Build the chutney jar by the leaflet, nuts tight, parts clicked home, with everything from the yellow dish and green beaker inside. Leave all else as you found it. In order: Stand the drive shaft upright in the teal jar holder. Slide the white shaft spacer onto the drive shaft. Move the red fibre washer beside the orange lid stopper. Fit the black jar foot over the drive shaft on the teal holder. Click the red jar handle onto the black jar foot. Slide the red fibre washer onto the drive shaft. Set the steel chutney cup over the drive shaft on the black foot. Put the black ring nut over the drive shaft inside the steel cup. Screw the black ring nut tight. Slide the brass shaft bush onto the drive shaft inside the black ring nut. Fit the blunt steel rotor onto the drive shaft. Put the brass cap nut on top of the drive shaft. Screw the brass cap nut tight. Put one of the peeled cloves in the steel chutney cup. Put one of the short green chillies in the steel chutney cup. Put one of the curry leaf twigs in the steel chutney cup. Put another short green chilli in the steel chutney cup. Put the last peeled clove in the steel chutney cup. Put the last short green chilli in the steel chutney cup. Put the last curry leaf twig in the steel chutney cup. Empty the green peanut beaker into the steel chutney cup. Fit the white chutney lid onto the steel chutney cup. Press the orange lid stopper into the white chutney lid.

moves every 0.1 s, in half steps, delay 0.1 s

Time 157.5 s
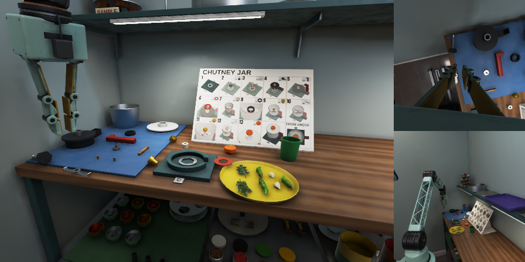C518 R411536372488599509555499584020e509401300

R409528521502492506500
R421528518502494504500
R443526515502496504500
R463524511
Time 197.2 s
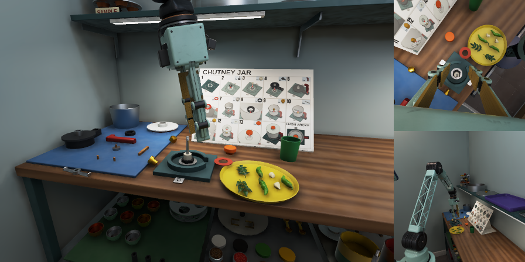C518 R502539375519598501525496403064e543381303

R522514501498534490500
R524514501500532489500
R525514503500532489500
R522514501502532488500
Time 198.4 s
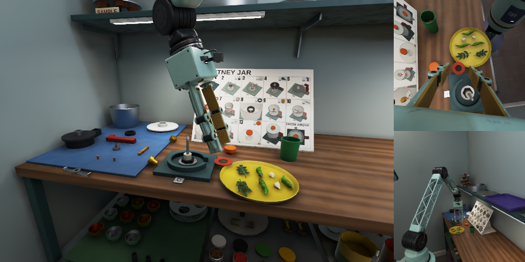C518 R516547376536592482455500411064e539393318

R509516496
R506510498
R502506499
hold
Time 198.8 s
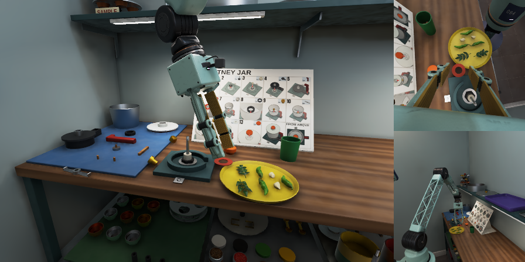C518 R518551375536591481452501412064e538394320

R500500500
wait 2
R502504499498500501500
R504510498
R508516499497500503500
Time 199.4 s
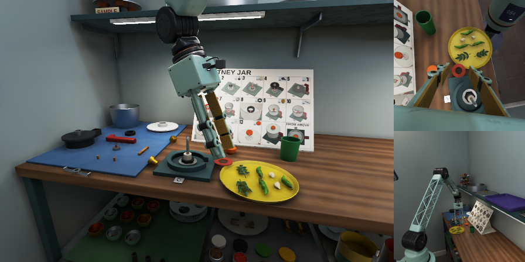C518 R518551375536591480452500412064e538395321

R509522496497500503500
R510522498
R507520497
R506514498
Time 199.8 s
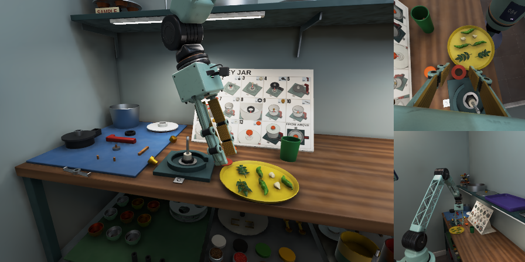C518 R520556375535591479452498412064e539396323

R503510497
hold
hold
R500500500500500500481
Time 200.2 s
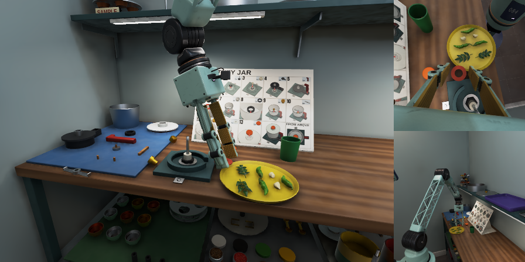C518 R521558374535591479452498412064e539397323

R500500500
hold
hold
hold
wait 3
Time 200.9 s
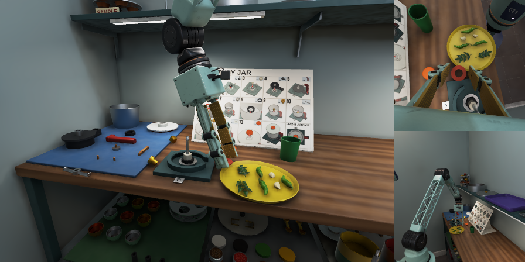C518 R521557374535591479452498412059e539397323

hold
hold
R500500500500500500495
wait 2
R501492502
R502482504500498500500
R505474511500494500500
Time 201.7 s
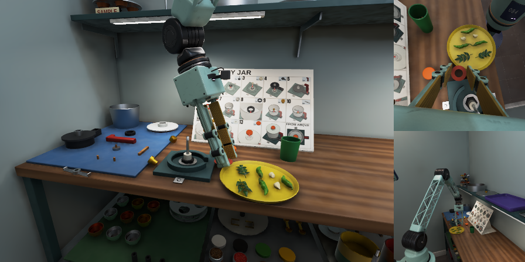C518 R521556375535591479452498412049e539396323

R509470520500486500500
R514474533501478502500
R517482545503470501500
R520488552503466501500
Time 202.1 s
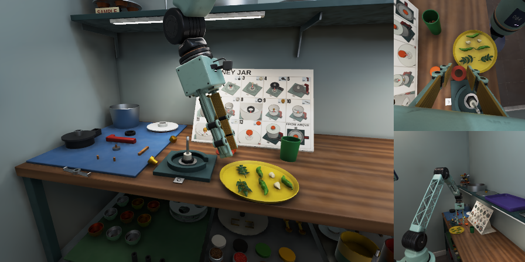C518 R522551379536592483461498408049e541394322

R521488554504464500500
R520488552504464500500
R518492549505466502500
R514502539504474500500
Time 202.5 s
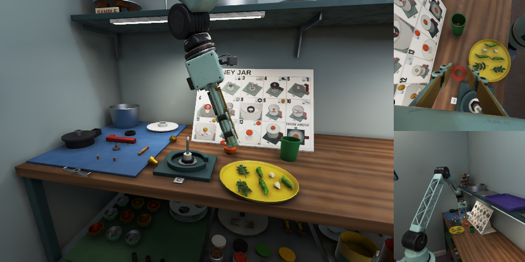C518 R527548391537593494489498401049e545392322

R510512528504482500500
R505522517503488501500
R503524507
R502518504502498499500
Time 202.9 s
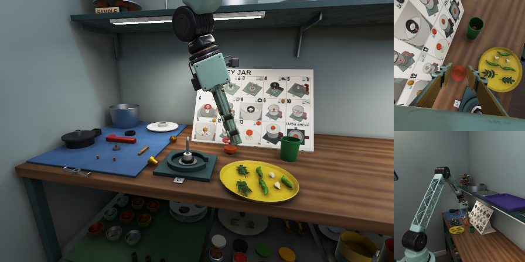C518 R529550397537593500501499400049e545393323

R501512502502498499500
hold
hold
hold
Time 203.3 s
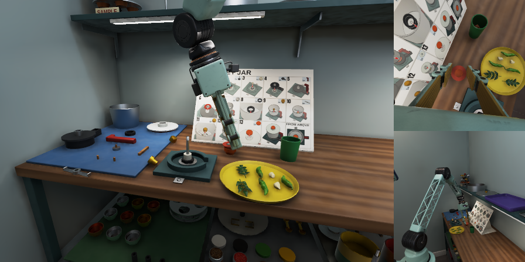C518 R530554397538593501502500400049e544394324

hold
hold
R499506498
R499510498
R500510500
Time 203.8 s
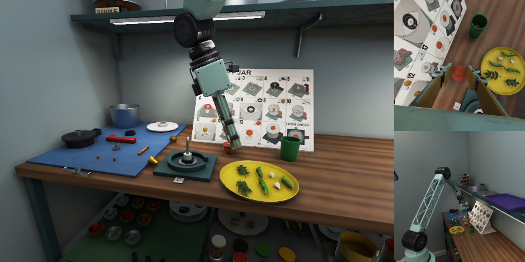C518 R530554397537593501502500400049e544394324

R500508500
hold
hold
R500502500500500500513
hold
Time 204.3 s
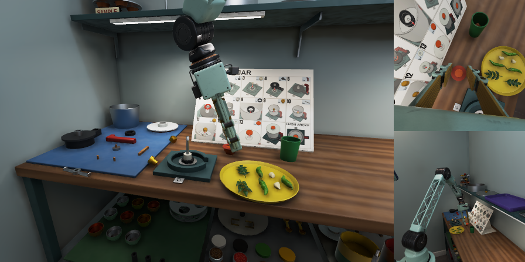C518 R530555397537593501502500400049e544395324

hold
hold
hold
hold
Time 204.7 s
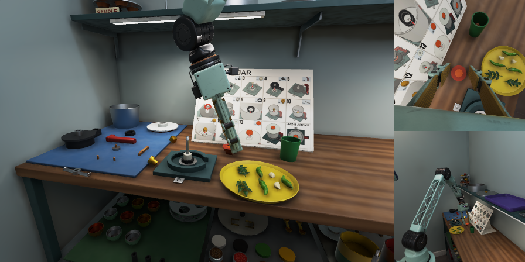C518 R530556397537593501502500400063e544395324

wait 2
R499492498
R497482493499502503540
R489478470500506511540
R483482444503510516540
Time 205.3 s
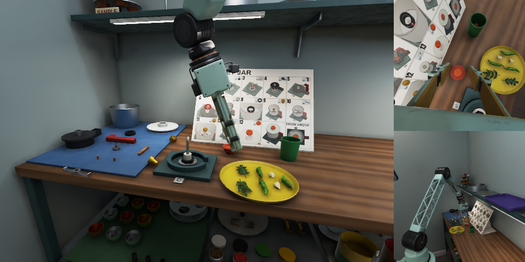C518 R529553396536593500501500400069e544394323

R476486421503516523540
R471492410501518528540
R471492406500518530500
R469494407500518530500
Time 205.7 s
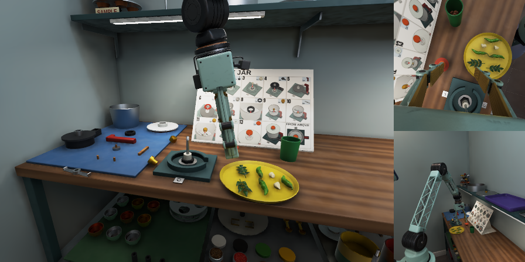C518 R523551378520598501490503401103e550383312

R474496418498518527500
R478498431499516522500
R484506452496510517500
R491514473496504510500
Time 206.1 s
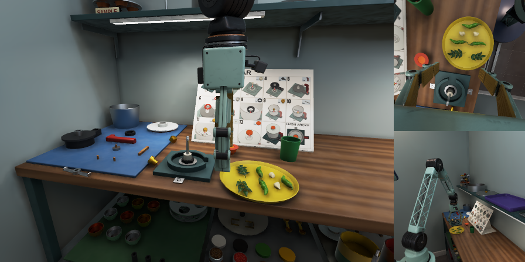C518 R518550361502600502478502403130e557373299

R496518491
R498514494496502502500
hold
hold
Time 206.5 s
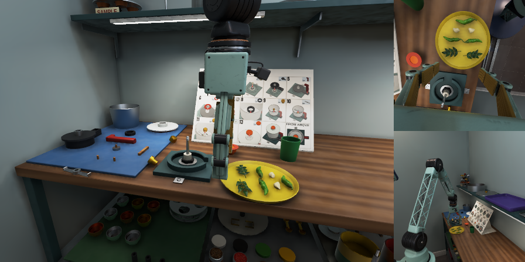C518 R517553359500600500476500403130e556374300

hold
hold
hold
R500510500
R498520501
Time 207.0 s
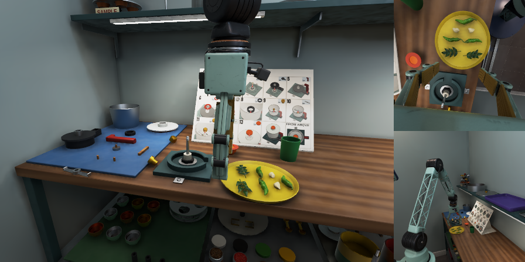C518 R517554359500600500476500403130e556374301

R498530501
R500534500
R506532500
R510522498
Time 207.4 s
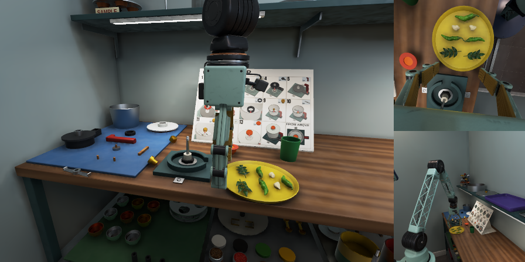C518 R517560359500600500476500403130e554377305

R516508496
R520502496
R522500495
R522500495
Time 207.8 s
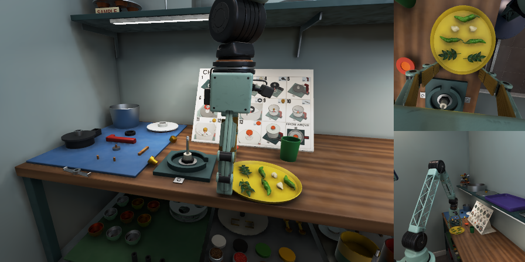C518 R521562359500600500476500403130e554378306

R516500496500500500500
R510500498
R506500498
hold
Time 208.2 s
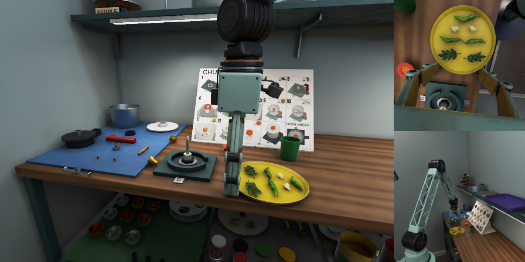C518 R524562358500600500476500403130e556377306

hold
hold
R498492501
R496478502
R496456502
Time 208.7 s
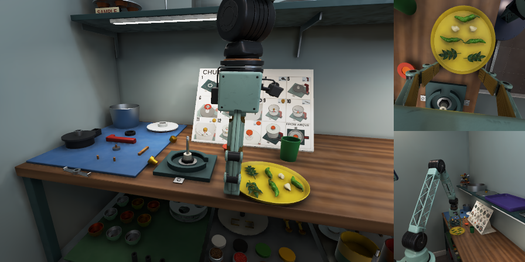C518 R524561358500600500476500403130e557376305

R494436502500500500460
R489420505500496500460
R479420507502492499460
R455438517504482498500
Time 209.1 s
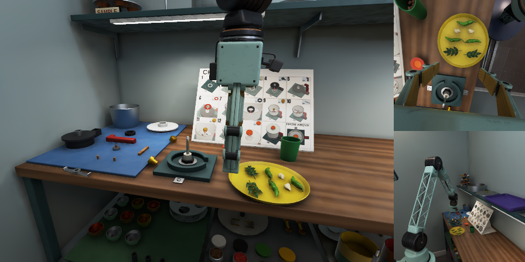C518 R522546359500600501478500402125e561371297

R431460527506472498460
R417474535506464498460
R413476535508462499460
R411476535508464499460
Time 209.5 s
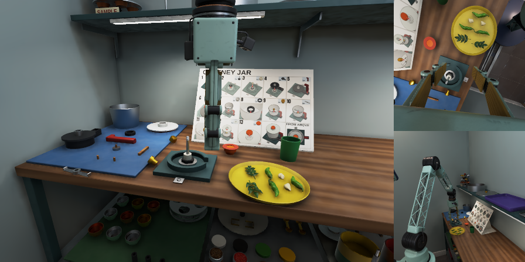C518 R507537364501600504500504400082e558370293

R411476535508464499463
R413478536508464499500
R414476534509464501500
R413478535509464501500
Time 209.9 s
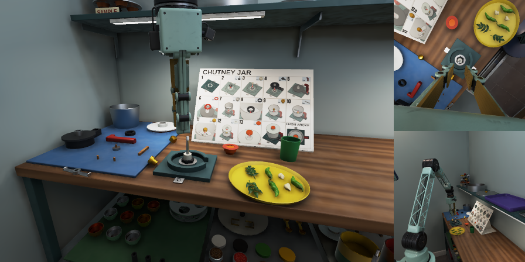C518 R488532372502600510527509404038e549374294

R413478535510464498500
R413480535510464498500
R413484535510462498500
R413490535510464498500
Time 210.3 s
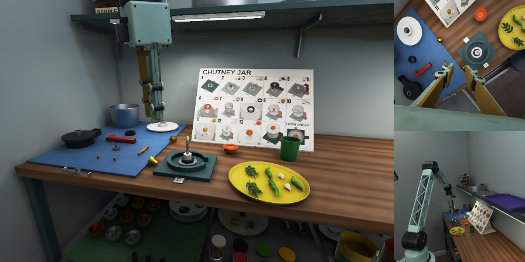C518 R469527379501599515552512416038e539379296

R413498535509464496500
R413506536511464495500
R413512535511464495500
R413516535511464495500
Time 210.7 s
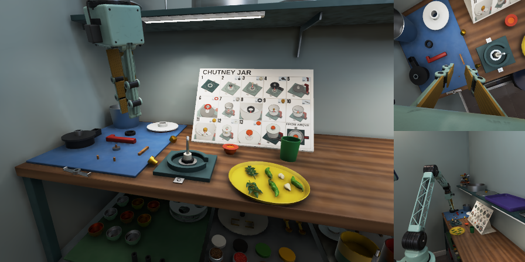C518 R448527388501598522576513436038e525389300

R412520537511464495500
R411522535510464493500
R413524535510464493500
R413524536510464493500
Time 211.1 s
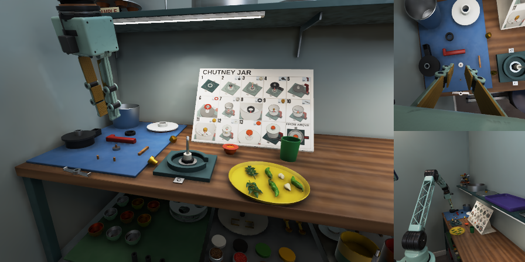C518 R431531395501596526589510457038e515398304

R412522537510466493500
R411524535512466493500
R413524535512464493500
R418522532512466493500
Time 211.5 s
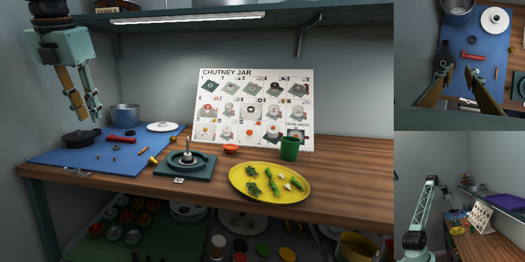C518 R412535402501595532598505482038e502413308

R431520531510472493500
R448522526507480497500
R467524520506488500500
R487522514505494502500
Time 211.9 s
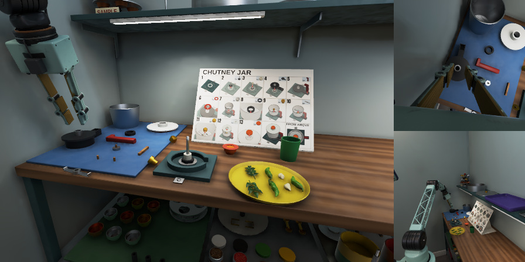C518 R399540408501593536600499500038e491428311

R495514509
R500506504
R500504500501498502500
hold
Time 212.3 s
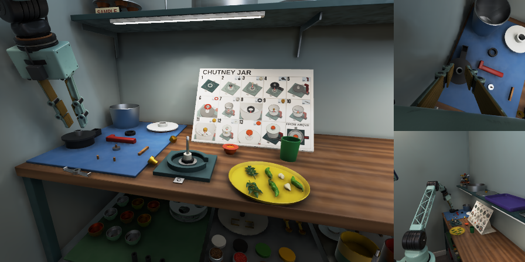C518 R398542409500593537600500502038e490431312

hold
hold
R503508503
R504516505
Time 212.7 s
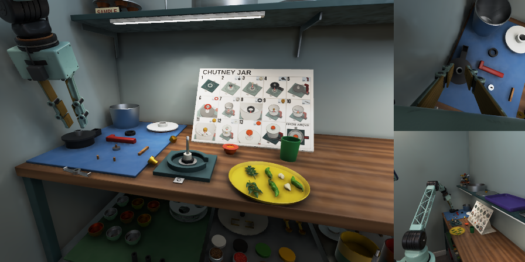C518 R398543409499593537600500502038e490430311

R503526507
R501526508
R501522508
R500514504
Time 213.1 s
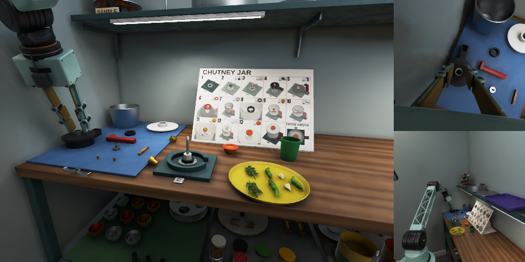C518 R399548411499593537600500502038e490432313

R499506503
hold
R500500500500500500478
hold
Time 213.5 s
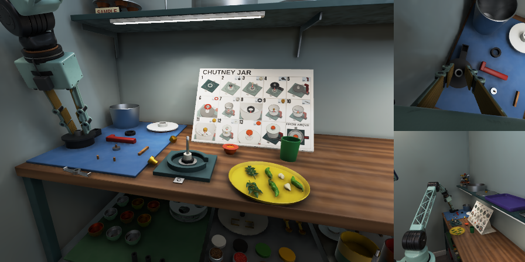C518 R398549412499593537600500502038e490433314

hold
hold
hold
hold
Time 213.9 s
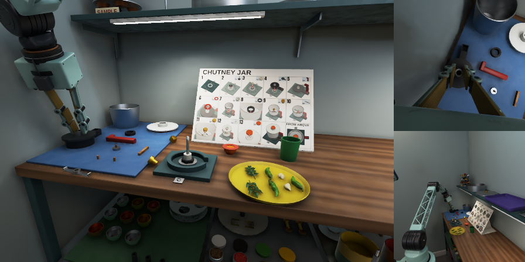C518 R398549411499593537600500502025e490433314

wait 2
R500490500
R504482498500502500500
R515470494498508501500
R530468489498514501500
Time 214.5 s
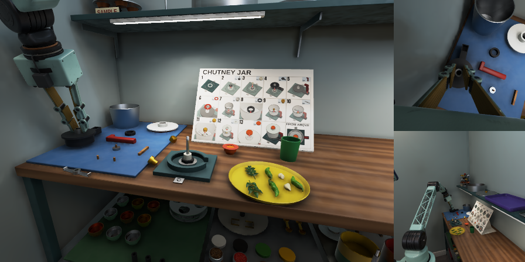C518 R399546411499593537600500501025e490433313

R549470482496524502500
R562474476494530502500
R569480473492534501500
R573482473489536500500
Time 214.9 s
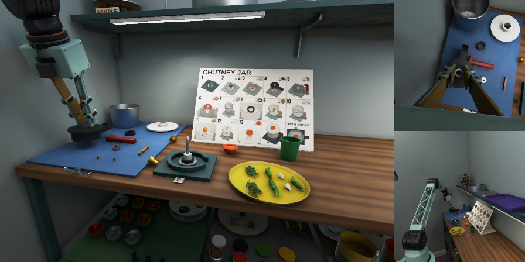C518 R410541407503594535598503483025e495423311

R573484473489536500500
R573482473491536499500
R571482472493538499500
R571482472493538499500
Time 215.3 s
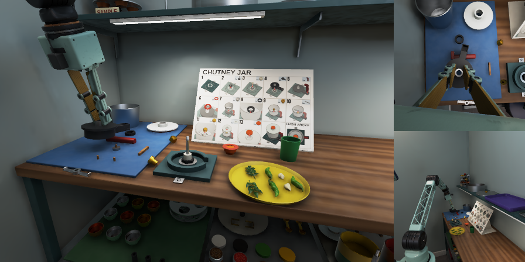C518 R425537401509595528590504457025e503413309

R572482474493536499500
R573482473492536497500
R573482473494538496500
R571484472496538495500
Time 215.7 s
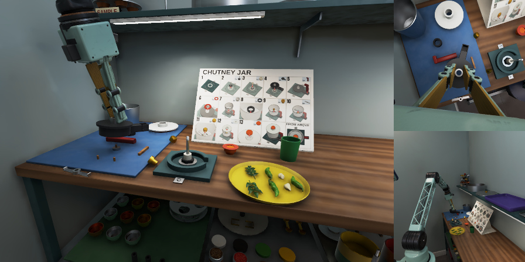C518 R441533395515596522576503435025e510405308

R573482472496536495500
R573484473496536495500
R573480473496538495500
R571482472498538494500
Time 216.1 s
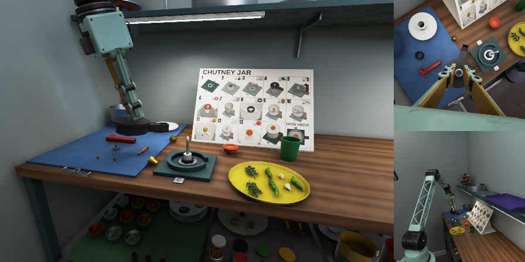C518 R457530389521596515555501417025e517398306

R571482472497536493500
R573484473499536492500
R573482473499538492500
R571482472499538492500
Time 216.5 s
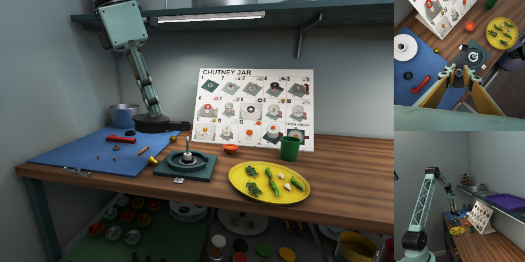C518 R472526383527596509531500405025e524392304

R571482472498536490500
R572482474500536489500
R570484475501534491500
R563490475501532491500
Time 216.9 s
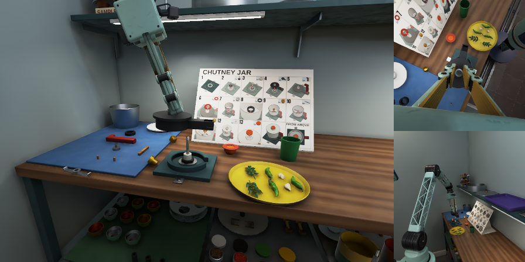C518 R487522377533594501504500400025e531386303

R545512483499522492500
R525536492498512494500
R508554499498506496500
R502562499
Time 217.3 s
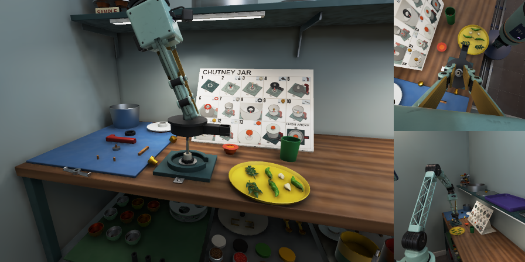C518 R496528374537593496490500401025e533387305

R499560498
R499550498
R498540501
R499532503
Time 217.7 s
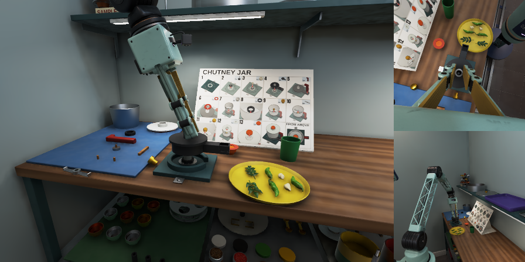C518 R496539374537593496490500401025e530390308

R500522500
R500512500
R500504500
hold
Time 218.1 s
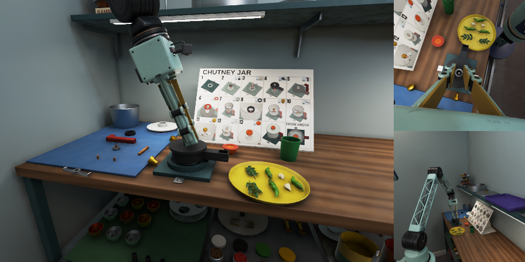C518 R496543374537593496490500401025e529392309

hold
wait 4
R500502500
R499504498500502500500
R499508498
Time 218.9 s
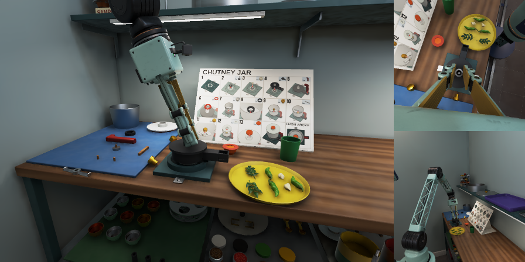C518 R496543374537593496490500401025e529392309

R500508500
R500508500
R500506500
R500506500
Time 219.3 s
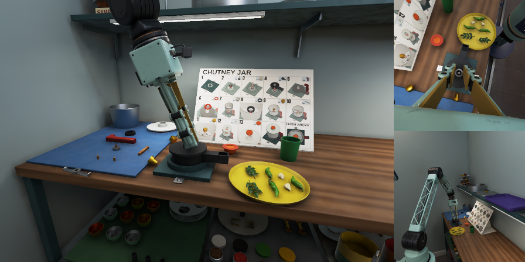C518 R495545374537593495489499401025e528393310

hold
hold
R502500499
R502494499
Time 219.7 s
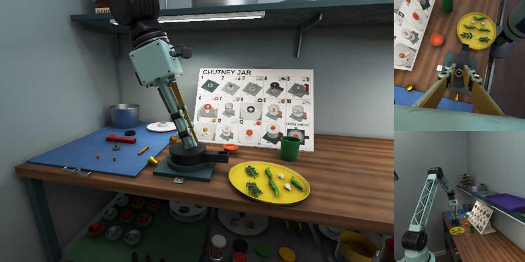C518 R495545374537593495489499401025e528393310

R502490499
R500488500
hold
hold
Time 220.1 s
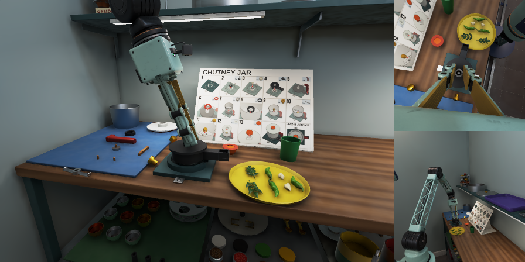C518 R496543374536593496489500401025e529392309

hold
R500498500
hold
hold
